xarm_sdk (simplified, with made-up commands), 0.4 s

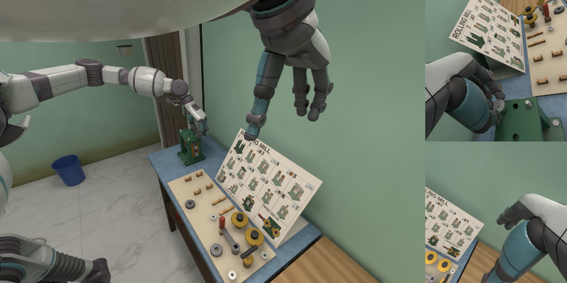R 579 -381 565, 0 0 -100, 100 0 0, 119, tips 21 -14 152, 30 130 154, 6 130 155. L 731 220 185, 1 0 -100, -37 93 0, 9, tips 15 -44 152, 36 -77 155, 8 -69 153. Camera 311 -566 721, 46 70 -56, 83 -55 -1
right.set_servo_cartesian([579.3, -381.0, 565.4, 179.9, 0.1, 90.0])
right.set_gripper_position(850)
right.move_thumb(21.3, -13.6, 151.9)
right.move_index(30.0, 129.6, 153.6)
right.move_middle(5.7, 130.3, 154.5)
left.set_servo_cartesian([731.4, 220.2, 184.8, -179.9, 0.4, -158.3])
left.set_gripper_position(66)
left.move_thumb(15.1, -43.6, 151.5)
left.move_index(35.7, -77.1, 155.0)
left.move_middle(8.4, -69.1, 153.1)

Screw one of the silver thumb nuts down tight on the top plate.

right.set_servo_cartesian([578.6, -380.8, 566.0, 179.8, 0.1, 90.1])
right.move_thumb(21.2, -13.5, 151.9)
left.set_servo_cartesian([729.4, 220.1, 184.6, -179.9, 0.4, -158.5])
left.set_gripper_position(129)
left.move_thumb(15.8, -37.5, 151.8)
left.move_index(35.6, -82.6, 155.0)
left.move_middle(8.4, -75.8, 153.6)
